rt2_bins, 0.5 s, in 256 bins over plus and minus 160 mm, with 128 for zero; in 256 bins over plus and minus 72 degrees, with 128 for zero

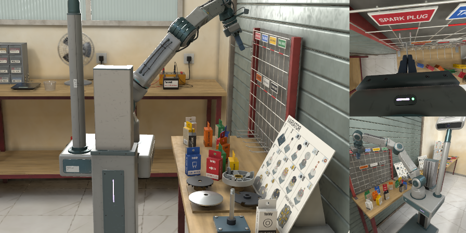R 399 -524 472, 4 -46 -89, -100 -10 0, 3. Base. Camera -1767 -249 674, 97 2 -24, 2 -100 1

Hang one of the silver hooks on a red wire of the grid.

0 129 120 128 127 128 128 255 128 128 128
